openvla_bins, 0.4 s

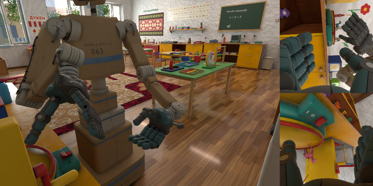R -215 115 477, 10 92 -38, 99 -10 2, 156, tips 0 -96 181, 43 93 184, 14 93 184, -14 93 184, -43 93 184. L -2 161 684, -72 26 -65, -5 -95 -31, 67, tips 0 48 180, 43 -44 184, 14 -44 184, -14 -44 184, -43 -44 184. Camera 1107, -2 -94 -34

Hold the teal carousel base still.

130 129 128 126 130 129 255 128 128 128 128 128 128 128 128 128 128 128 128 128 128 128 128 128 128 128 128 128 108 128 128 128 128 128 128 128 128 128 128 128 128 128 128 128
